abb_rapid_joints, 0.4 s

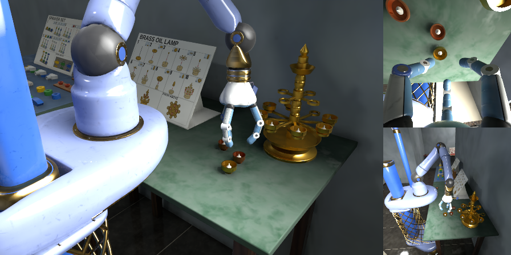R joints -20 43 -61 133 46 37 44, 302 -202 107, -17 -12 -98, -45 -87 18, 55, tips 0 -36 146, 31 18 146, -31 18 147. Torso joints 588. Base. Camera -351 -556 500, 71 55 -44, 61 -79 0
MoveAbsJ [-20.4,43.4,-60.6,132.6,46.2,37.1,43.6], vmax, fine, tool0;
g_MoveTo 55.4;
Set_thumb [0.0,-36.0,146.2];
Set_index [31.0,17.8,146.3];
Set_middle [-30.7,17.6,146.8];
Set_torso [588.5];
Set_base [0.0,0.0,0.0];

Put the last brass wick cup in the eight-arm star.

MoveAbsJ [-17.9,47.1,-53.4,133.6,52.3,32.2,43.1], vmax, fine, tool0;
g_MoveTo 55.7;
Set_thumb [0.0,-35.3,146.2];
Set_index [30.3,17.8,146.2];
Set_middle [-30.7,17.5,146.8];
